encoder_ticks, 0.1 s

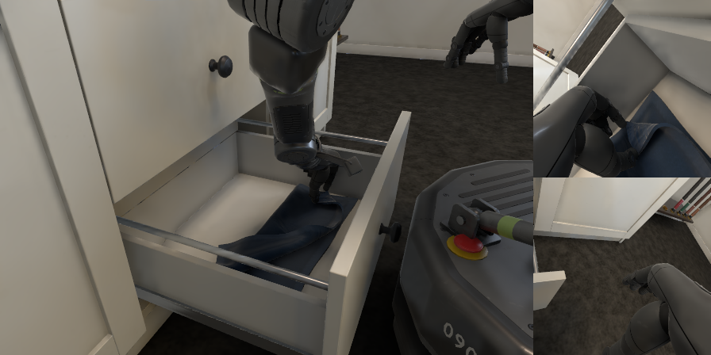R joints 8 13 -50 129 -36 -80 47, 343 -45 390, 0 0 -100, 100 0 0, 96, tips 15 -12 123, 21 106 124, 4 106 125, -13 107 122, -28 104 102. L joints 29 34 -48 65 -49 14 57, 419 214 139, 20 -4 -98, -55 82 -14, 18, tips 15 -24 124, 16 -70 125, 6 -44 73, -10 -41 65, -21 -39 59. Torso joints 10. Camera -183 545 568, 82 -28 -50, -34 -94 -2
2144,2201,1482,3515,1641,1142,2586,96,15,-12,123,21,106,124,4,106,125,-13,107,122,-28,104,102,2382,2439,1502,2786,1487,2203,2700,18,15,-24,124,16,-70,125,6,-44,73,-10,-41,65,-21,-39,59,10

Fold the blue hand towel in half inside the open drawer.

2144,2201,1482,3514,1641,1142,2587,96,15,-12,123,21,106,124,4,106,125,-13,107,122,-28,104,102,2386,2462,1478,2820,1487,2181,2726,6,16,-34,122,17,-62,123,6,-44,70,-10,-41,62,-20,-39,57,10
